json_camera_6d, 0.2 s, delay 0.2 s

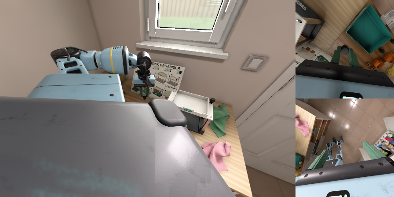R 346 276 -121, 0 74 67, 31 64 -70, 110. L -19 -23 606, 0 74 67, -100 3 -4, 24. Base. Head 72 42. Camera 582, 0 -75 -67
{"right": {"position": [0.346, 0.276, -0.121], "rotation": [0.950, -0.211, 0.229, 0.312, 0.637, -0.705], "gripper": 0.110}, "left": {"position": [-0.019, -0.023, 0.606], "rotation": [0.050, 0.667, -0.743, -0.999, 0.033, -0.038], "gripper": 0.024}, "base": [0.000, 0.000, 0.000], "head": [1.254, 0.729]}

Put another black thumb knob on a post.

{"right": {"position": [0.346, 0.276, -0.122], "rotation": [0.950, -0.212, 0.229, 0.312, 0.638, -0.704], "gripper": 0.110}, "left": {"position": [0.072, -0.037, 0.562], "rotation": [0.615, 0.522, -0.591, -0.788, 0.407, -0.461], "gripper": 0.000}, "base": [0.000, 0.000, 0.000], "head": [1.254, 0.729]}
